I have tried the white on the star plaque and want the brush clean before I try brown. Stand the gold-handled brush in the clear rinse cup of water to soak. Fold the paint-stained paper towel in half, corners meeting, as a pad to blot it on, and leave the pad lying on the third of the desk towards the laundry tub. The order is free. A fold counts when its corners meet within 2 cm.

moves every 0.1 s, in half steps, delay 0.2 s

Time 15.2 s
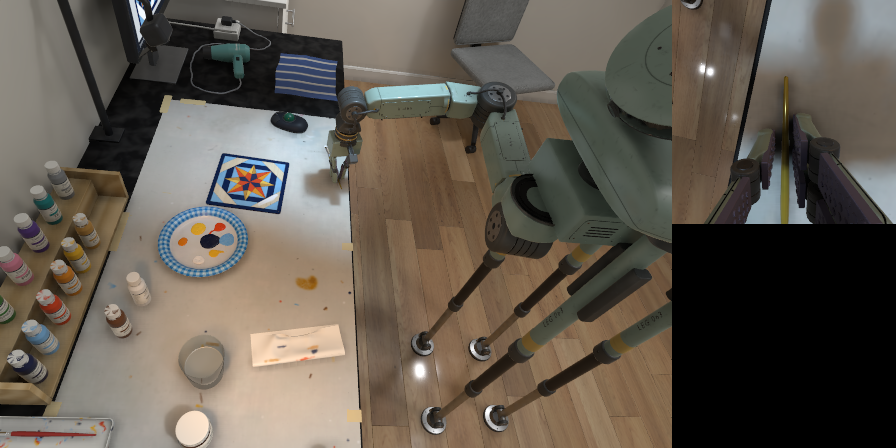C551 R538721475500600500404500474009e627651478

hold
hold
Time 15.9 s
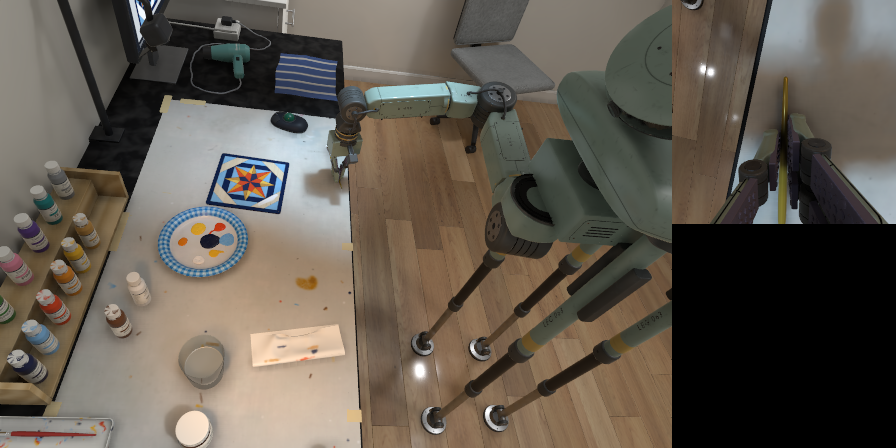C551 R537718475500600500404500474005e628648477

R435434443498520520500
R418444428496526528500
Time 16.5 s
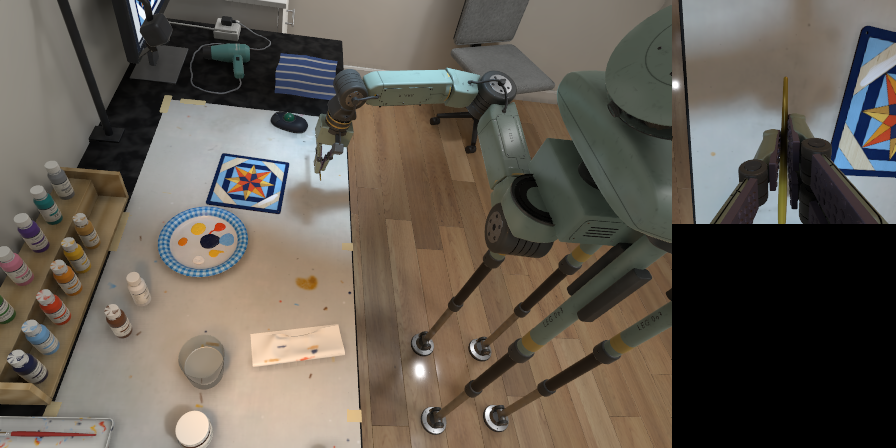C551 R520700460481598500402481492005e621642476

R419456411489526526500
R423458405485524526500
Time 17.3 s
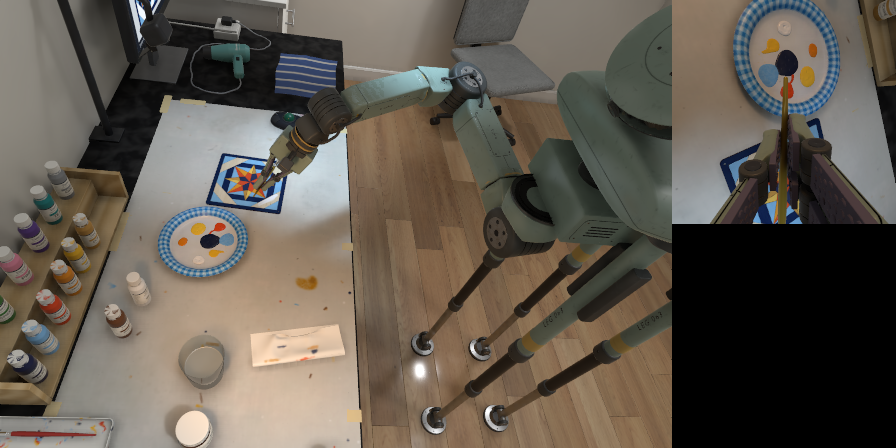C551 R486681420447585495419452534005e597635469

R449466385467518518500
R453468388468516518500
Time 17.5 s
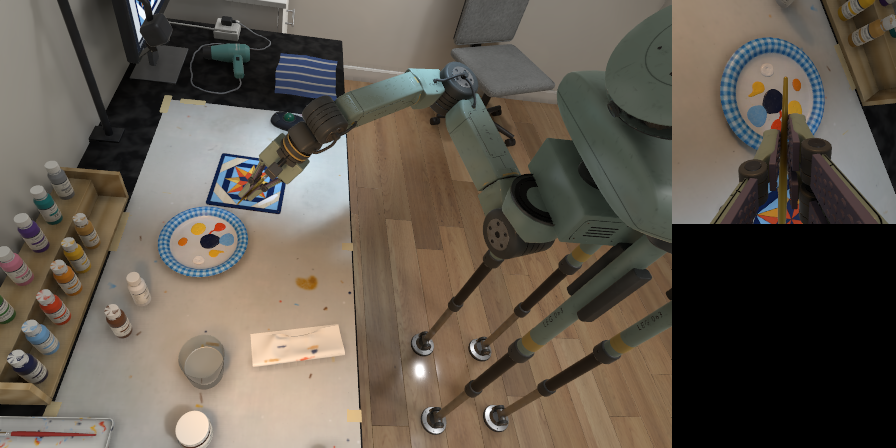C551 R480677408441580490425451545005e590635466

R457470388468514516500
R457472382467516514500
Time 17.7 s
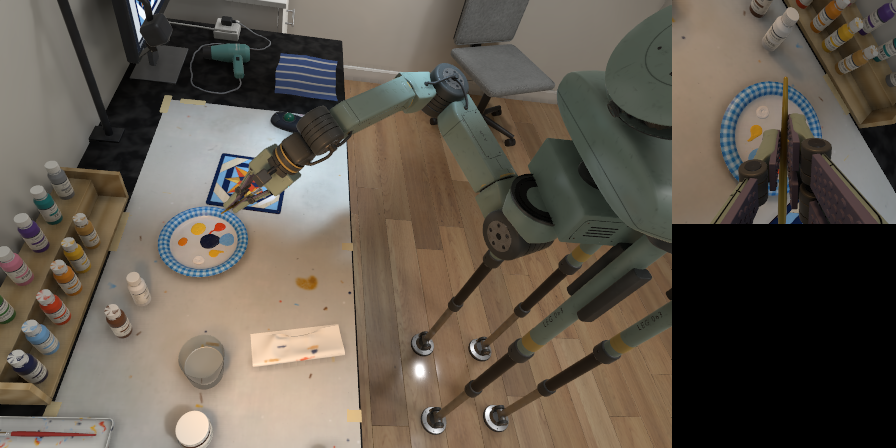C551 R474672393434573484433453558005e581635461

R459476383466516512500
R464478385466514512500
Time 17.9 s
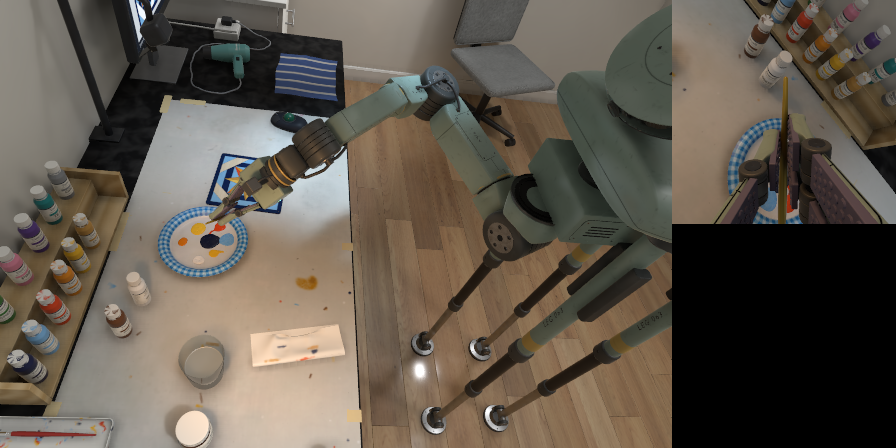C551 R470670383430569480438455564005e577635458

R468482388467514510500
R471484384468514507500
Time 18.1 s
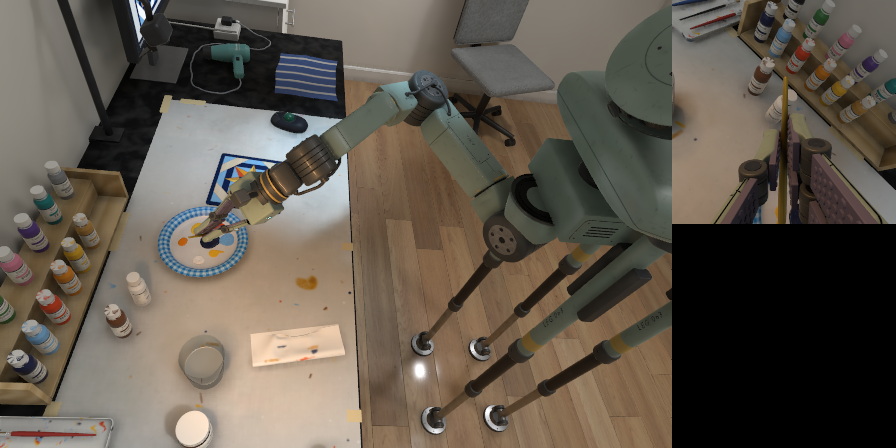C551 R465666367425562475445463575005e567637450

R476490382467514505500
R480494387467514503500
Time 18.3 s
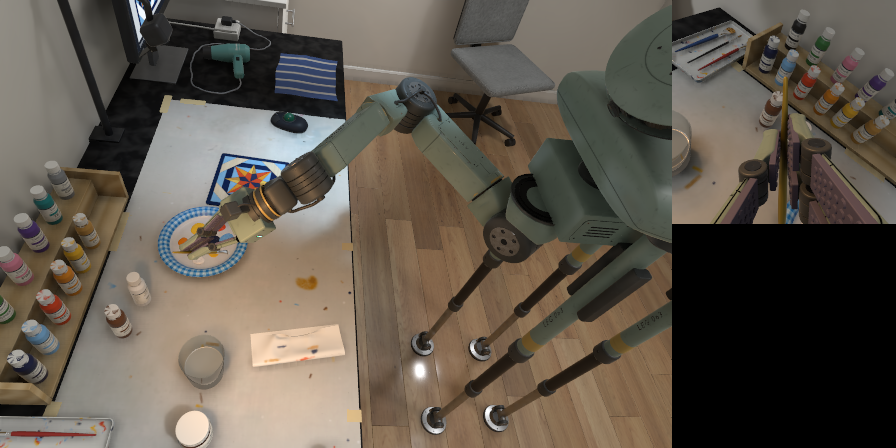C551 R462665358423557473449469580005e563638447

R482496386468514502500
R485496398472512501500
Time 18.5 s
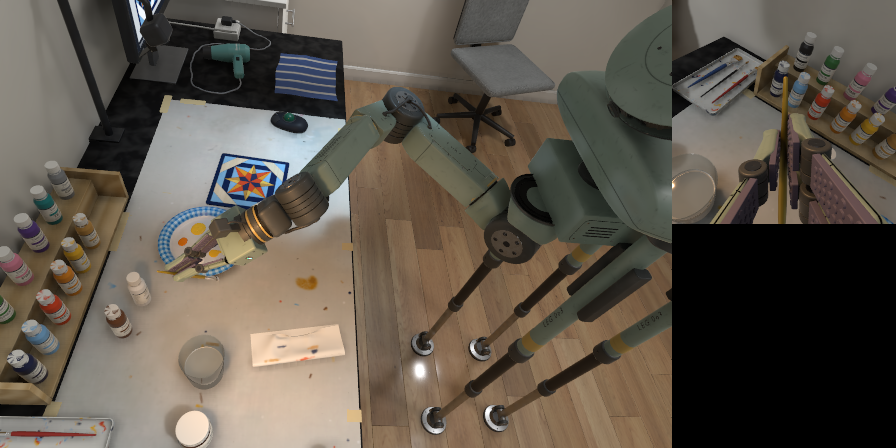C551 R459663342420552469454481587005e553642436

R488498416477508501500
R490498446484506503500
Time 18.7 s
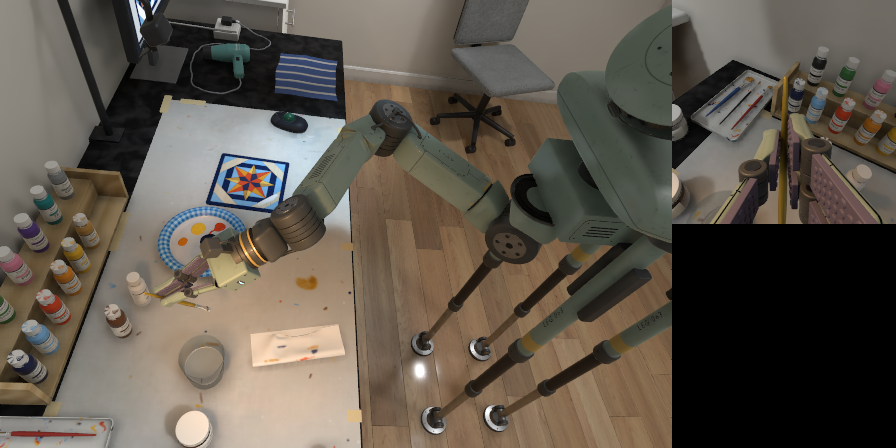C551 R457663334419549468458488590005e550644432

R495500474492504501500
R499500492
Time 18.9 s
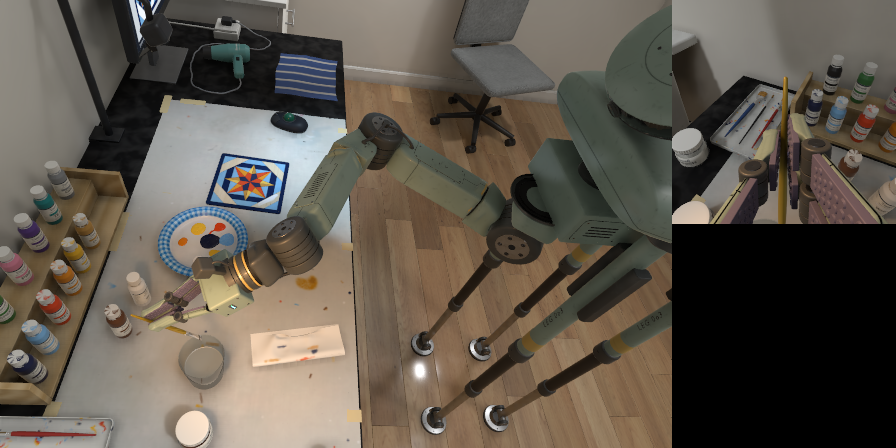C551 R456662324418546467461497592005e546647425

hold
hold
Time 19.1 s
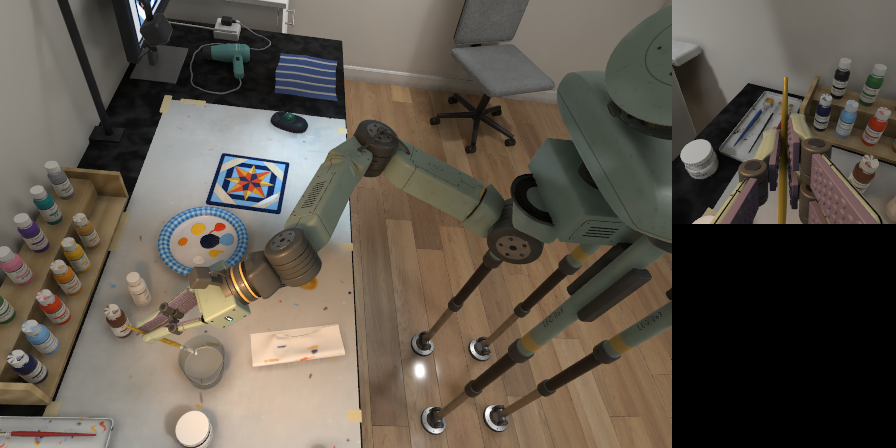C551 R455662320417544466462500593005e544648422

hold
hold
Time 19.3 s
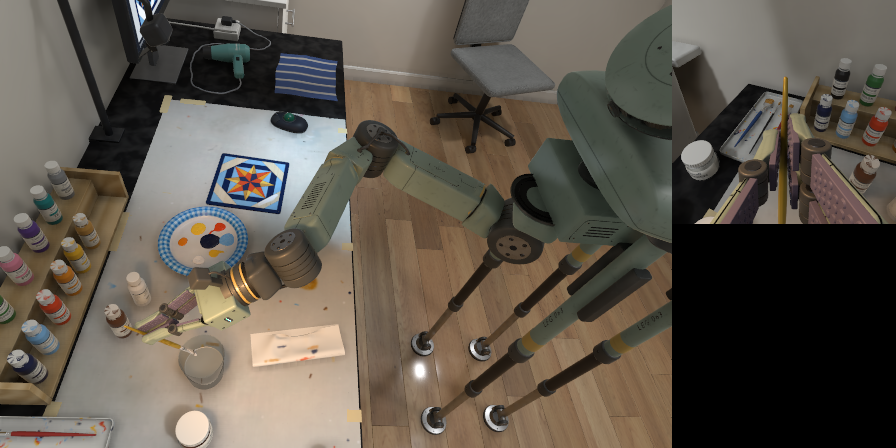C551 R455662320417544466462500593005e544648422

R503522503
R507544506
R509562507e503528516
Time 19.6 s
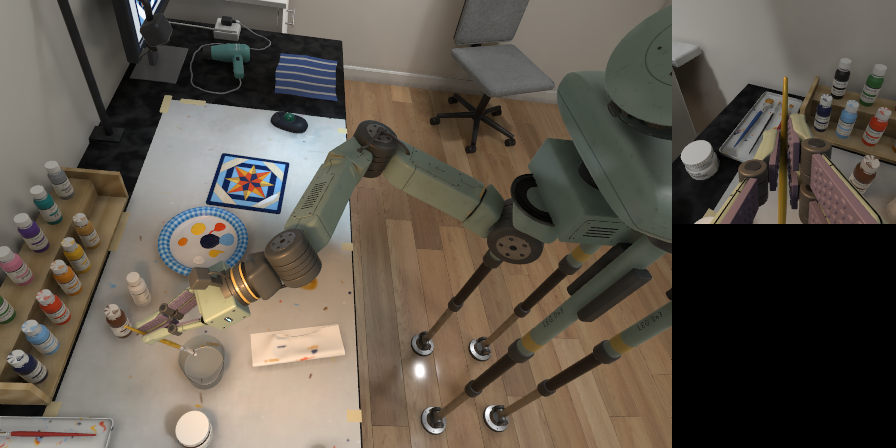C551 R455662320417544466462500593005e544648422

R510568509
R510572509
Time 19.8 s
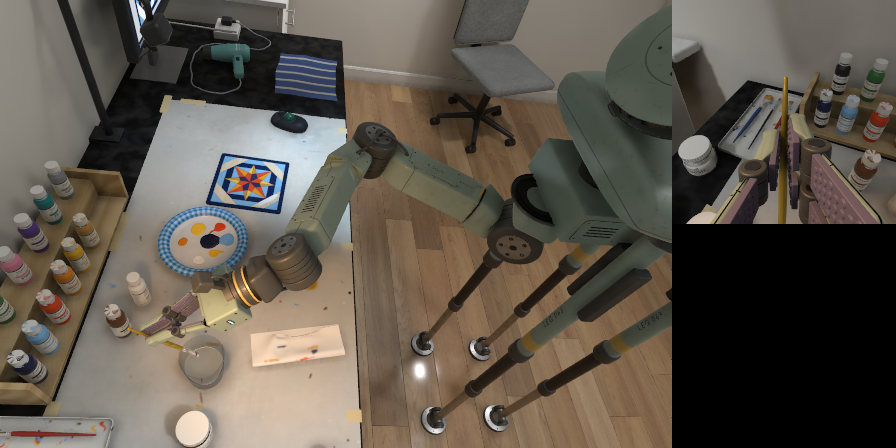C551 R456667321417544466462500593005e544651423

R510568509
R511562506
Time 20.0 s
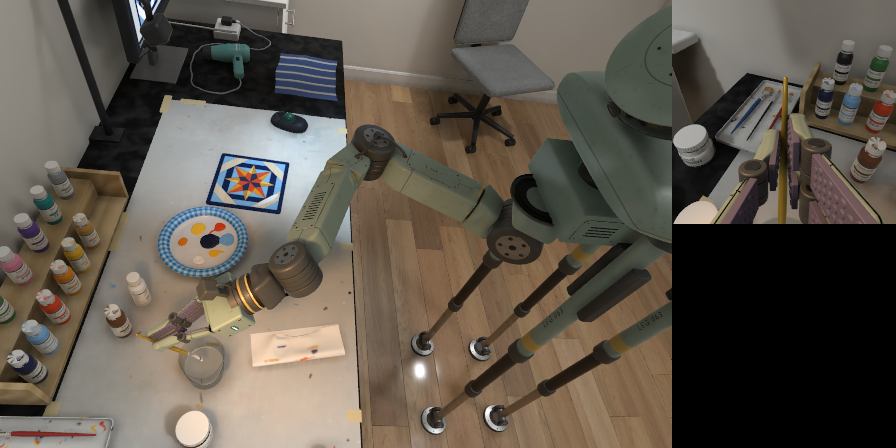C551 R457674321417544466462500593005e544654425

R508550503
R506540504e500522506
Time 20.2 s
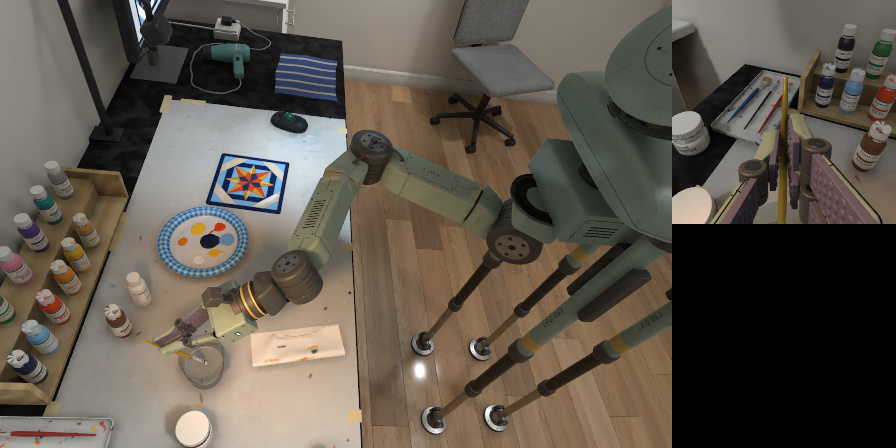C551 R459683323417544466462500593005e545661427

R505532502e500512506
R503518501
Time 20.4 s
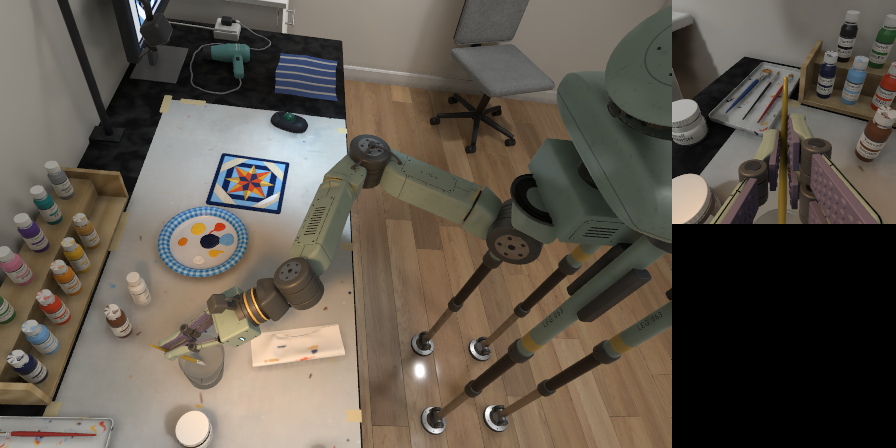C551 R459688323417544466462500593005e545664427

R502508499
R500500500
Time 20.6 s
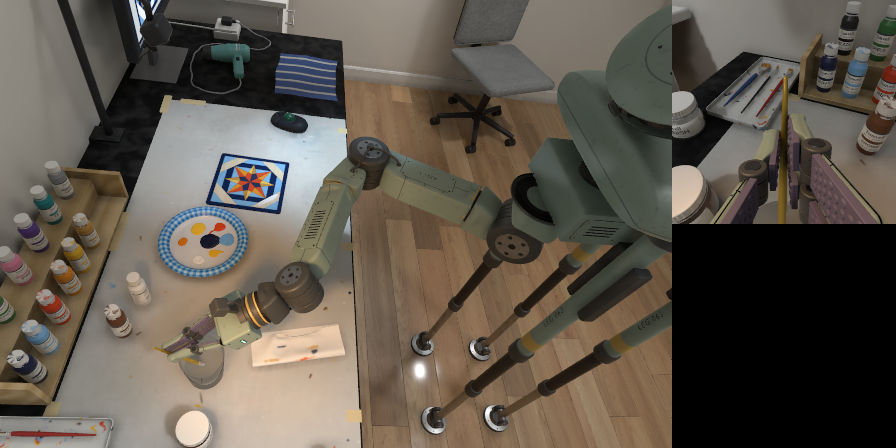C551 R460690323417544466462500593005e545664428

hold
R500500500500500500514
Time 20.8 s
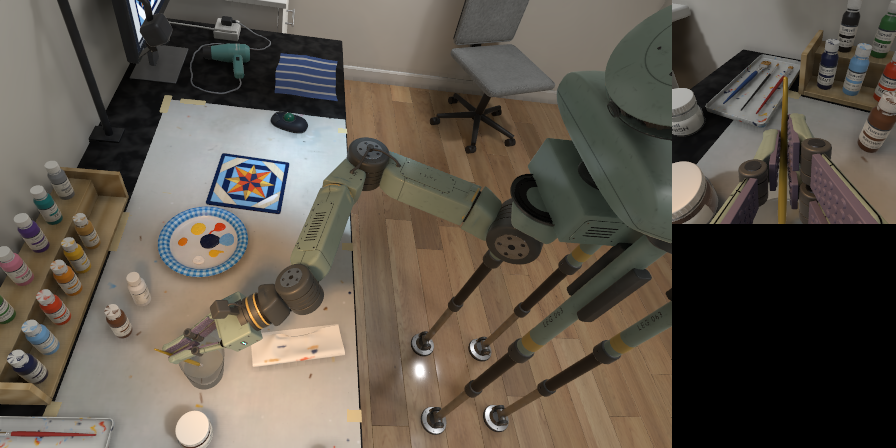C551 R460691323417544466462500593005e545665428

R500500500
hold
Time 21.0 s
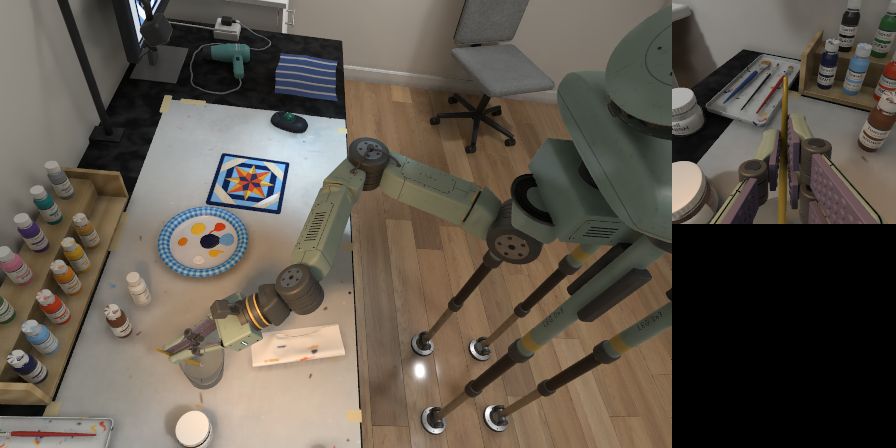C551 R460691323417544466462500593005e545665428

hold
R503498501500500500505
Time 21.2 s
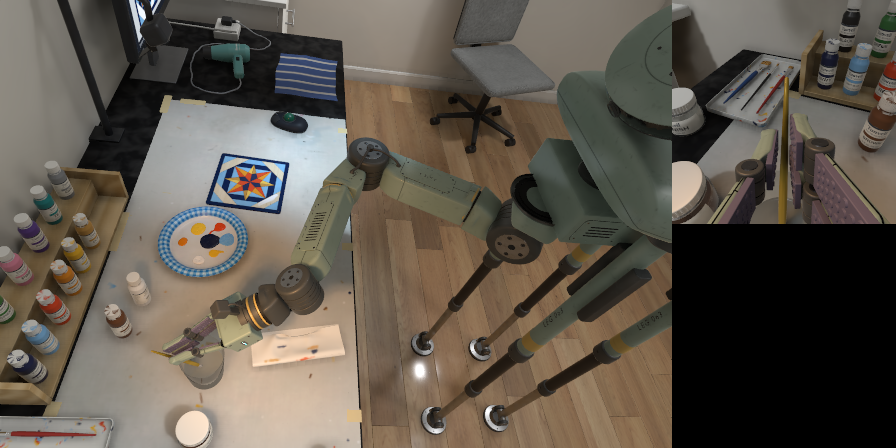C551 R460691323417544466462500593016e545665428

R519490509
R540478518500500500511
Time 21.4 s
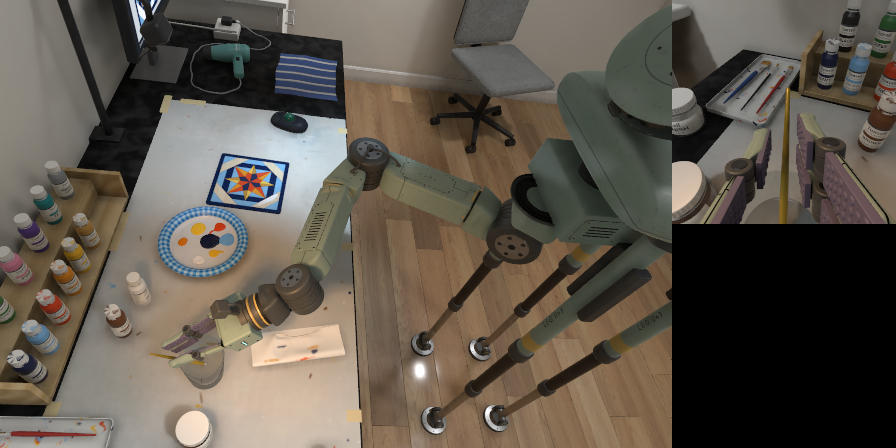C551 R460691323417544466462500593021e545665428

R558462523502500495500
R566450527503500488521e521448535
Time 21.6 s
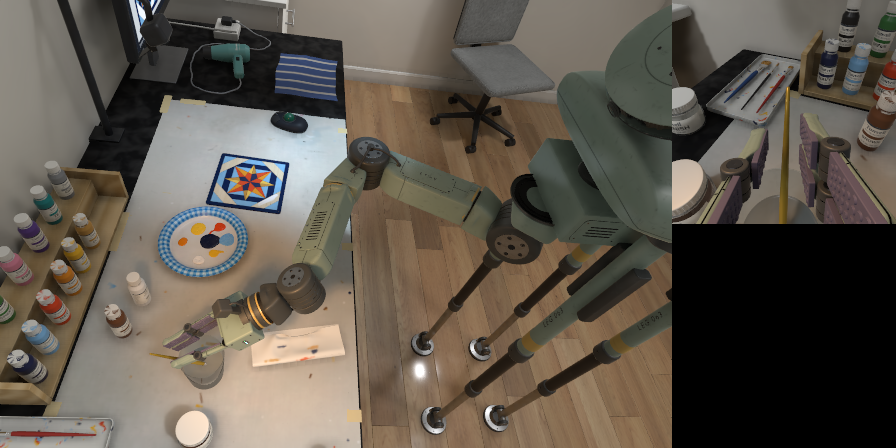C551 R462691324417544466462500593025e545665429

R560438524509500479500e519422520
R555432522512500473525
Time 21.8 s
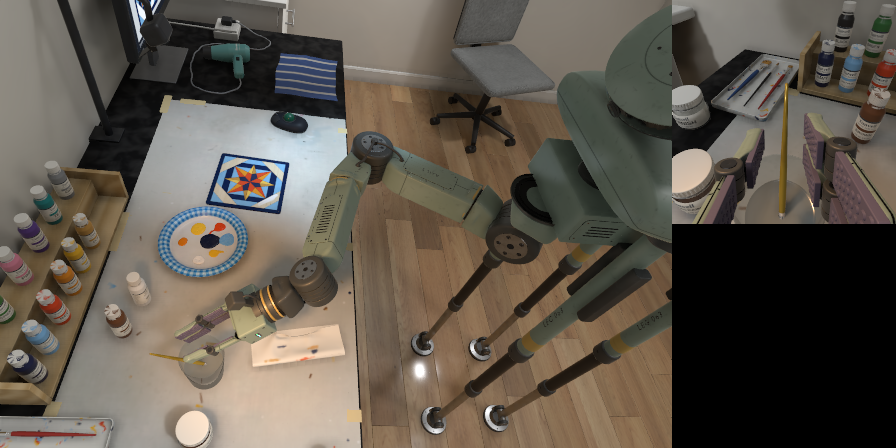C551 R468687326417545466462500593034e547662433

R547434519513500469500
R542432517514500466518
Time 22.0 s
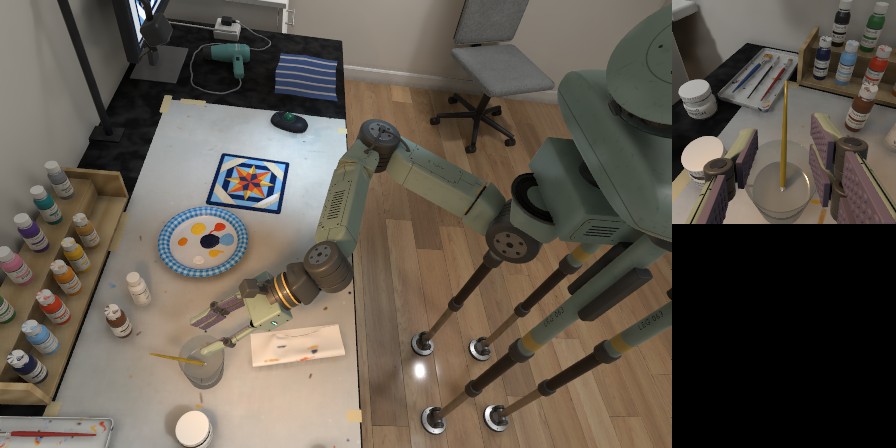C551 R476679330422553468462500593050e551650435

R536442513512500471500
R529454507510500476500
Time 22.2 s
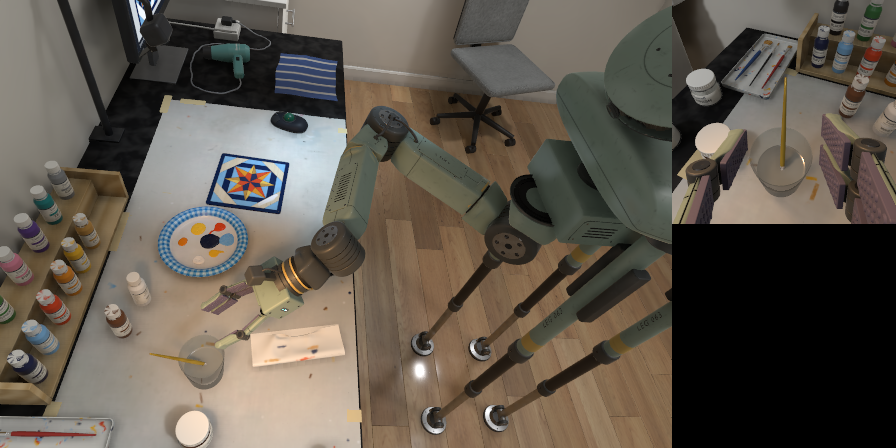C551 R479674331426561470462500593063e551646435

R515476505
R505490502502500495500
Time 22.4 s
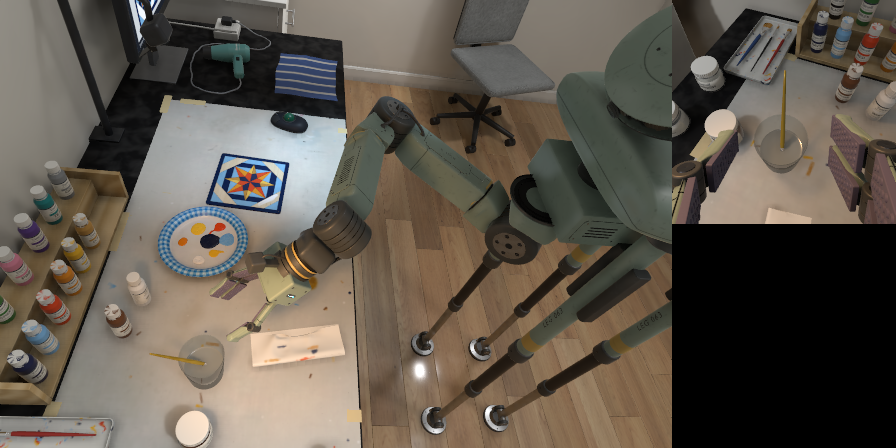C551 R483667333433570473462500593072e552640434

hold
R500500500
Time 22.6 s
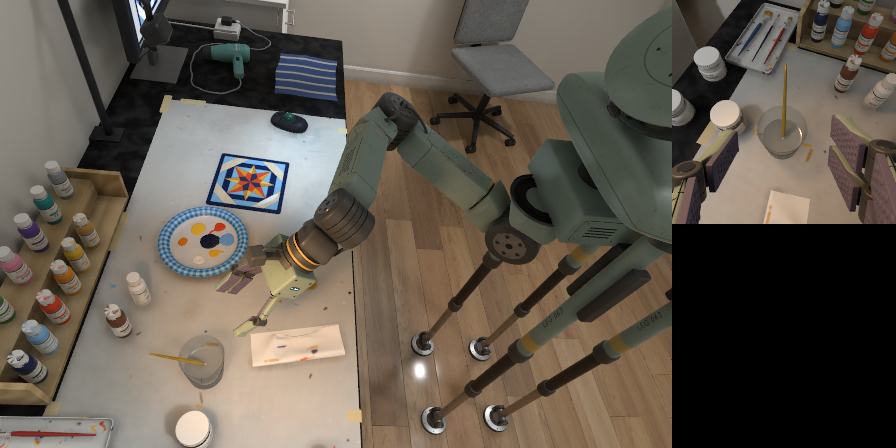C551 R486664333438574475462500593072e553637433

hold
hold
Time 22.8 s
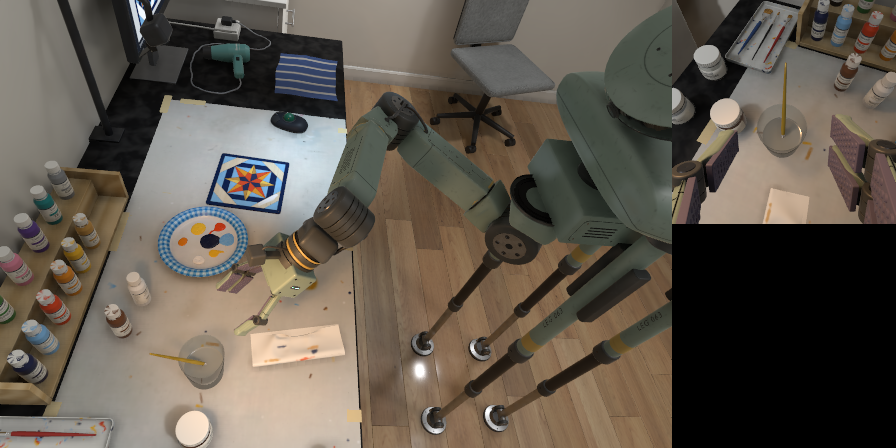C551 R485664334438574475462500593072e553637433

hold
hold
